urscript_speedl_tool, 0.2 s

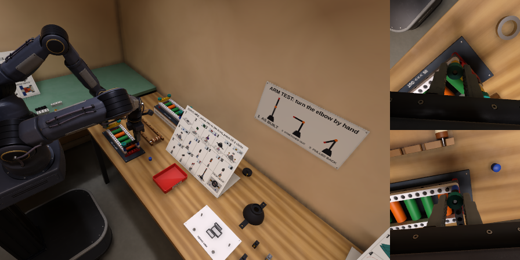R -243 821 851, 0 100 0, 60 0 -80, 25. L -452 845 965, 0 100 0, 7 0 100, 24. Base. Camera 930, 6 65 75, 100 -10 0

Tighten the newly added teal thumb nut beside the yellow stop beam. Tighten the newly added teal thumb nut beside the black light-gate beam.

speedl(in_tool([-0.001, -0.002, 0.000, 0.00, 0.00, 1.89]), a=5) # right
rq_move(255) # right
speedl(in_tool([0.000, 0.000, 0.000, 0.00, 0.00, 2.04]), a=5) # left
rq_move(255) # left
set_base([0.000, 0.000, 0.00])
